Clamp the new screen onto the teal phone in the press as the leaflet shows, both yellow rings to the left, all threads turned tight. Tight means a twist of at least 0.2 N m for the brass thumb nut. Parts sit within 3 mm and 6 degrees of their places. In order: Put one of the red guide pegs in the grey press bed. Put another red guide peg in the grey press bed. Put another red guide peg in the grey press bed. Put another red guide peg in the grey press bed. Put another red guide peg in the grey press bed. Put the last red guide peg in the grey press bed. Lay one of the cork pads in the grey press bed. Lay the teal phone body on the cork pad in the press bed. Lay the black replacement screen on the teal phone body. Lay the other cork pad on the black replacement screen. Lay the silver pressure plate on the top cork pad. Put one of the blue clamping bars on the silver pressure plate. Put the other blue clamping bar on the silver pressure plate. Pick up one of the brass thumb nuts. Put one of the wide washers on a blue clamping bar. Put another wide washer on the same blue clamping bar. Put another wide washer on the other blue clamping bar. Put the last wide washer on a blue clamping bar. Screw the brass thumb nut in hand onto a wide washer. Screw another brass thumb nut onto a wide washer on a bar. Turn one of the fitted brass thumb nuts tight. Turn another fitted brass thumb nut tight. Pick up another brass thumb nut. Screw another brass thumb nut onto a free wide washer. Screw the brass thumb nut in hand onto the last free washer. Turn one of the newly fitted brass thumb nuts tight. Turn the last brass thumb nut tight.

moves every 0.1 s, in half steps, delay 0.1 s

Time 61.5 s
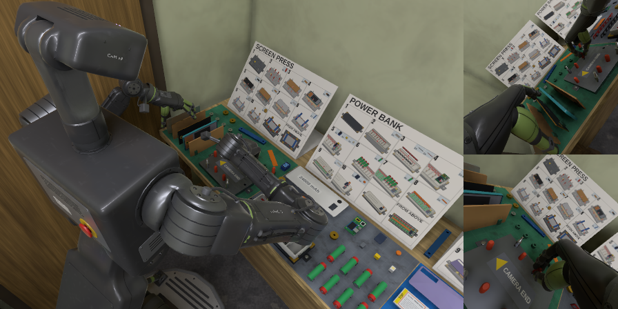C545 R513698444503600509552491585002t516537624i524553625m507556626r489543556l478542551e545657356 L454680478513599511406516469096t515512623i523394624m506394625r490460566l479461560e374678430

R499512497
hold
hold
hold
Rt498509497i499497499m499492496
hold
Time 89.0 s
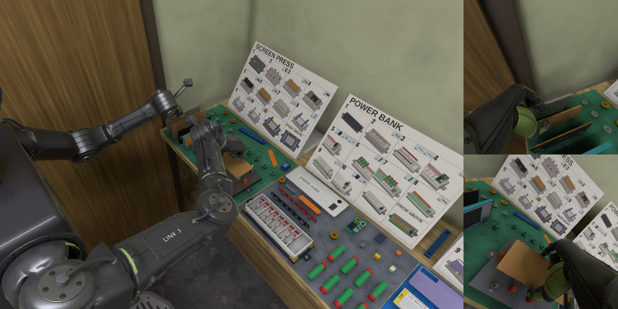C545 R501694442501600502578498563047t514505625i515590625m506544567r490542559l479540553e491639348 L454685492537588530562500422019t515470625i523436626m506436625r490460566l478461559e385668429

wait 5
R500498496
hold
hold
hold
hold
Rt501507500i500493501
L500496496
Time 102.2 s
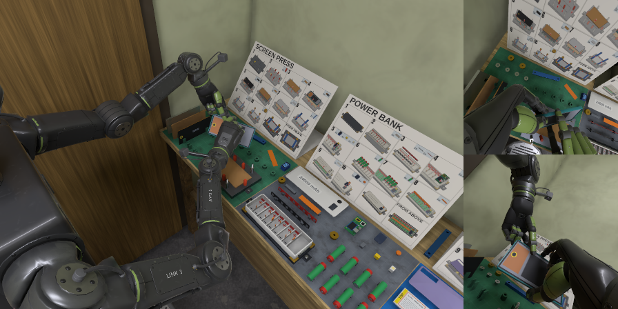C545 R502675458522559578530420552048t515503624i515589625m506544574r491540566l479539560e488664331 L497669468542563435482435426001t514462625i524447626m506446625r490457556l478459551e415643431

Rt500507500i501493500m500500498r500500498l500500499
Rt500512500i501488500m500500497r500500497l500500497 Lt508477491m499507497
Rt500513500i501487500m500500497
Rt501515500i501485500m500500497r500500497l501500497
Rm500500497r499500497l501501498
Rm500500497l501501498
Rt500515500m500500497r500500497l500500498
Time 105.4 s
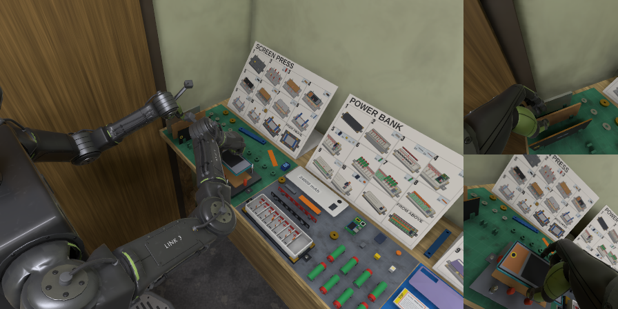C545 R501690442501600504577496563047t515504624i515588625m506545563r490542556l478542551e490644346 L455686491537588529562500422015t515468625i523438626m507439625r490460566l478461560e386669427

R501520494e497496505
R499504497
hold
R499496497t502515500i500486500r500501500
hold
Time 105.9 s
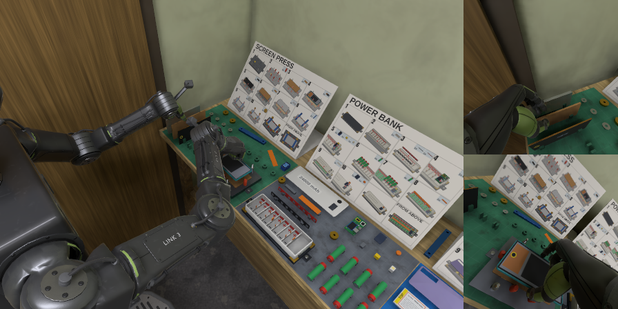C545 R501695442501600502578498562047t515504624i515588625m506545563r490542556l478542551e490643347 L455686491537588529562500422015t515468625i523438626m507439625r490460566l478461560e386669427

hold
hold
hold
hold
R500504496503498499500
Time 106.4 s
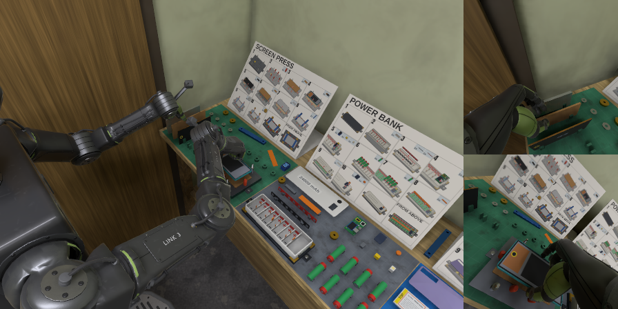C545 R501695442501600502578498562047t516504625i514588625m506545563r490543556l478542551e490643347 L455686491537588529562500422015t515468625i523438626m507439625r490460566l478461560e386669427

R500510496e504498497
R500516496502498501500e503494499
R501514498e499494502
R499516497t499515500e496498503
R499516497e495498504
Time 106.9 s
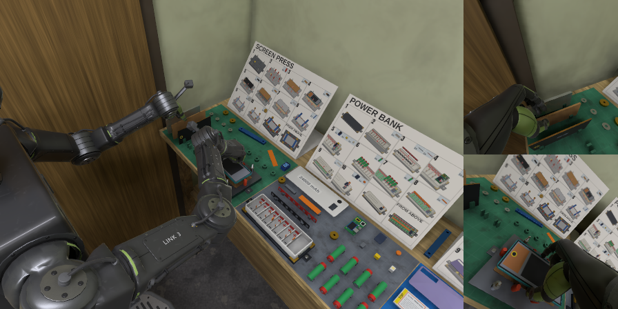C545 R501699442501600504577497564047t516504625i514588625m506545563r490543556l478542551e491643347 L455686491537588529562500422015t515468625i523438626m507439625r490460566l478461560e386669427

R500516496e495498504
R500514496e495498504
R499508497e495498504
hold
hold
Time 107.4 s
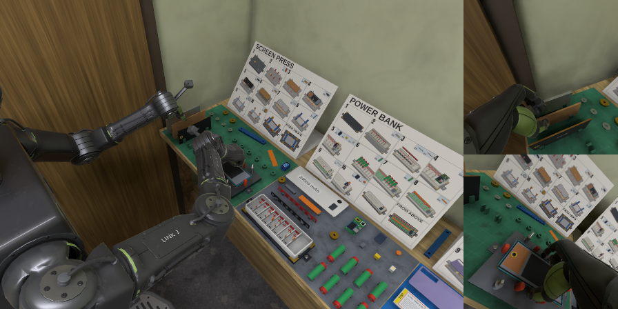C545 R501703442501600504577497564047t515504625i514588625m506545563r490543556l478542551e490642347 L455686491537588529562500422015t515468625i523438626m507439625r490460566l478461560e386669427

hold
hold
hold
hold
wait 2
R500496496502500501500t500507500i501493500
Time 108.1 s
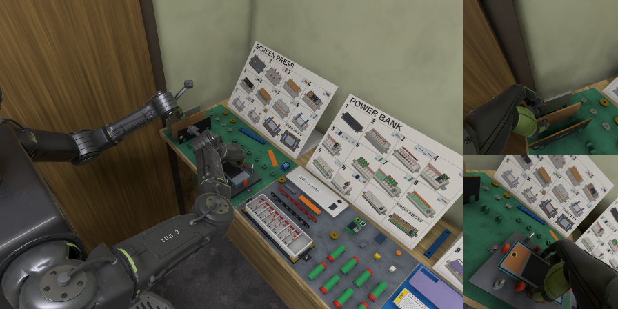C545 R501703442501600504577497563047t515504625i514588625m506545563r490543556l478542551e490642347 L455686491537588529562500422015t515468625i523438626m507439625r490460566l478461560e386669427

Rt501500500i500499500
Rt500498500i500502500
Rt500496500i500504500
R499498497498500499500t500494500i500507500m500499503r500499502l500499501
R499494497t500495500i500506500m500499507r500500504l501497503
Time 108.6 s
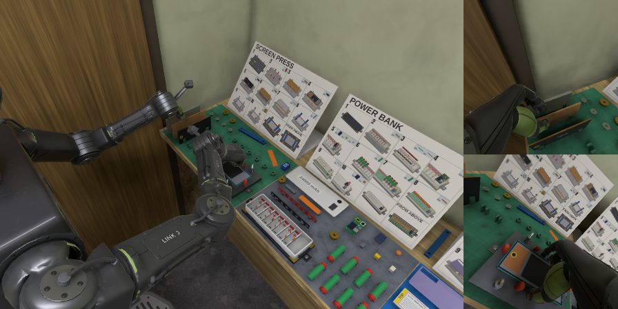C545 R501703442500600504577497564051t515502624i514591625m506545563r490543556l478542551e490642347 L455686491537588529562500422015t515468625i523438626m507439625r490460566l478461560e386669427

R499472497m500499508r500499505l500499504
R499446497m500500506r500497505l501499503
R501428498504496497500m500500505r500497504l501499505
R501422498509492496500r500498503 L501496494
R499420502517484489500r500500502l500500504e535474476 L513496480
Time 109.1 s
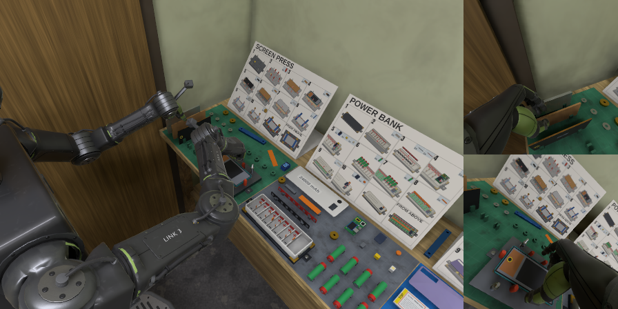C545 R501693442501600505576496564058t515497624i514597625m506544572r490540563l479539556e493639346 L455686491537588529562500422015t515468625i523438626m507439625r490460566l478461560e386669427

R498426504525476482500m500500501r500500502e539478469 L527496467
R498440504530470477500 L528504465
R498454504533466477500r500501501 L522518471
R497464505533466477500 L511526483
R498470508533466477500 L502526492
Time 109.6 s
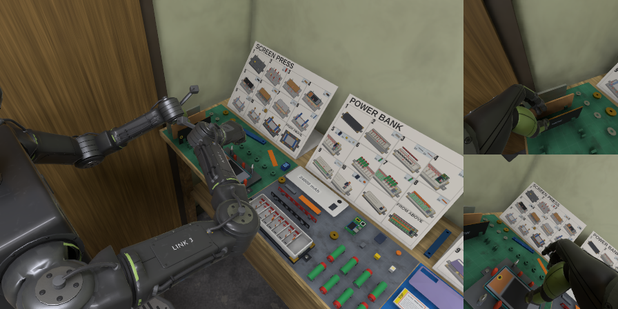C545 R501675444514594530557468576058t515497624i514597625m506543574r490540565l478539560e503635337 L460688484537588529562500422015t515468625i523438626m507439625r490460566l478461560e390670425

R498472508533466477500 L497526496
R499472506534468475500 L499524497
R499474506535468478500 L499514497
R502478505531470480500
R503482504525476484500
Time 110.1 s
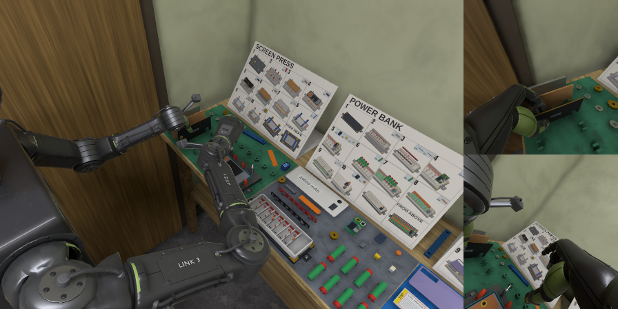C545 R501667448520576562521435573058t515497624i514597625m506543574r490541566l478539560e507642326 L461694483537588529562500422014t515468625i523438626m507439625r490460566l478461560e389672422

R501486503518482487500
hold
R498496499504498497500
Lm499498501
hold
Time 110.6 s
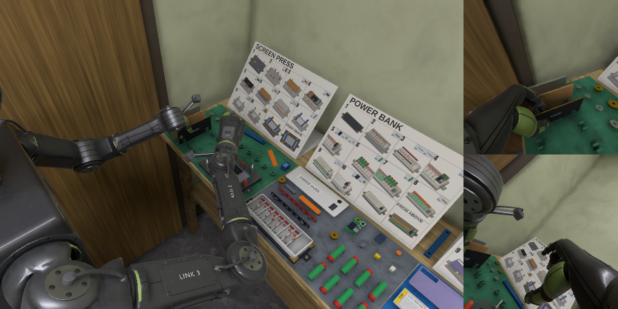C545 R502664449518565574505424565058t515497624i514597625m506543574r490541566l478539560e506649322 L461694483537588529562500422014t515468625i523438626m507440625r490460566l478461560e389672422

hold
hold
hold
hold
Lm500498500
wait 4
R497498501 Lm501497501
hold
hold
hold
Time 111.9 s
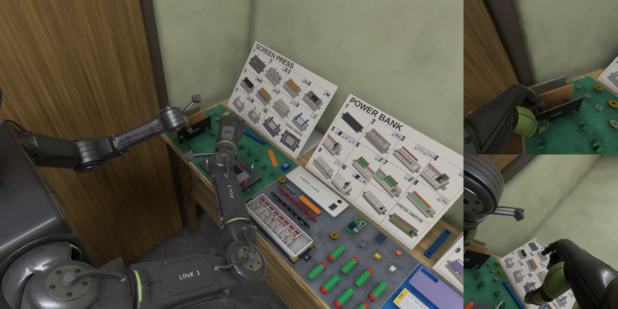C545 R501664450517564574505424565058t515497624i514597625m506543574r490541566l478539560e505649323 L461694483537588529562500422014t515468625i523438626m506439625r490460566l478461560e389672422

L499498502500500500500t500494500i500506500m500504501
Lm500505500
L497498501t500494500i500506500m500506500
L497496501501500498500t500494499i500507499m500506499
Lt500494500m500506500
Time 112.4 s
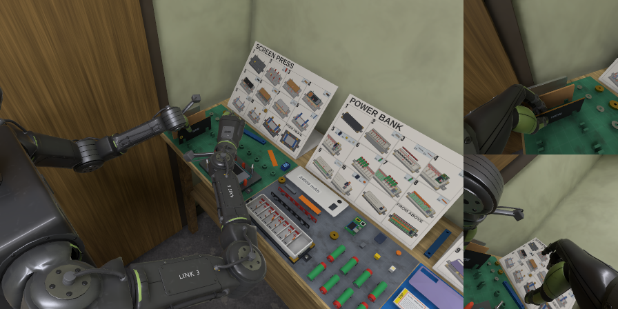C545 R501664450518564574505424565058t515497624i514597625m506543574r490541566l478539560e505649323 L461695484537588529562500422002t515462625i523444626m507444626r490460566l478461560e389672422

L499496497t500495499i500503499m499502499
Lt501489496i499504498m499503497r500500498l501500498
L499494497t502484493i498506497m499506496r500500497
L499476497i498507497r500500497l501500497
L499452497i498508497m500507497r500500497e507484517
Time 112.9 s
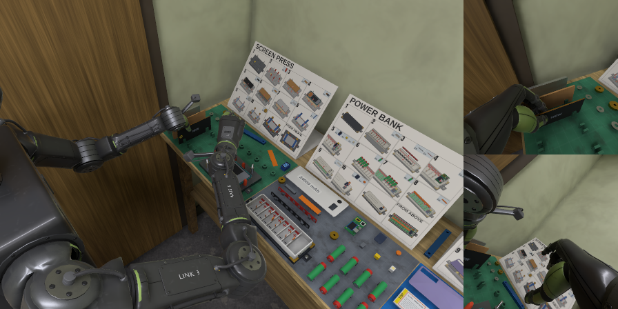C545 R501664450518564574505424565058t515497624i514597625m506543574r490541566l478539560e505649323 L460694484537588530562500422000t515459624i524446625m506446625r490460564l479460558e389672422

L499432497t502486495r500500497l500500498
L502424496498504499500r500500497l500500498
L519430490487514495500
L538444484479524493500r500499497l500499498
L549464481473532490500
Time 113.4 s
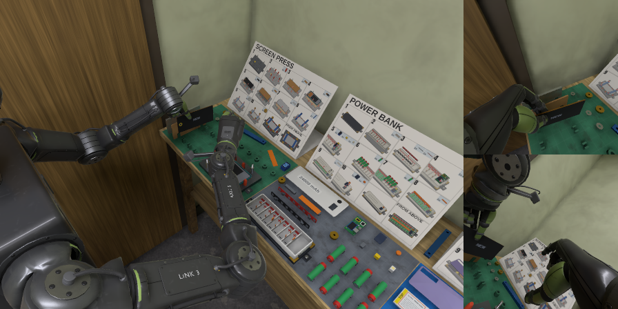C545 R501664450518564574505424565058t515497624i514597625m506543574r490541566l478539560e505649322 L463677482541589521557494418000t515459624i523447625m507446625r490460560l479460555e392667427

L549482481473534488500r500499497l500499498
L551488480473536488500
L552488478472536489500
L551488480472534489500r500499499l500499498
L551490480473534488500
